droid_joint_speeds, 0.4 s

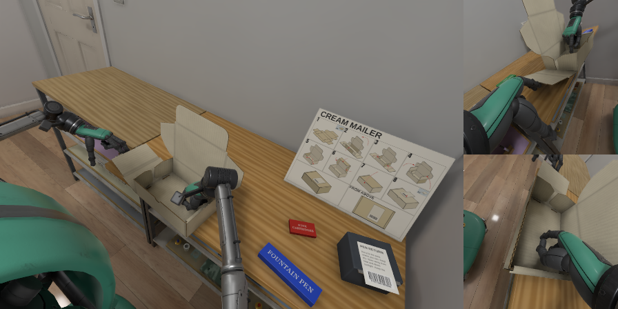R joints 32 32 -42 103 53 -75 -27, 434 -74 781, -5 -15 -99, 35 92 -15, 0, tips 33 78 95, 29 110 121, 5 40 64, -10 38 59, -22 38 54. L joints -4 37 14 93 93 -74 -54, 410 312 789, -2 -43 -90, -72 64 -28, 96, tips 15 12 123, 24 -105 124, 7 -107 125, -9 -40 66, -21 -39 60. Torso joints 257. Base. Camera 103 -330 1354, 70 36 -62, 55 -82 14

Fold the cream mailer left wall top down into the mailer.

[0.00, 0.00, 0.00, 0.00, 0.00, 0.00, 0.00, 1.00, 0.000, 0.000, 0.000, 0.002, -0.004, 0.000, 0.000, 0.000, 0.000, 0.000, 0.000, 0.000, 0.000, 0.000, 0.000, 0.15, 0.08, -0.07, 0.10, 0.06, -0.16, -0.07, 0.00, 0.000, 0.000, 0.000, 0.000, 0.000, 0.000, 0.000, 0.000, 0.000, 0.000, 0.000, 0.000, 0.000, 0.000, 0.000, 0.000, 0.000, 0.000, 0.000]
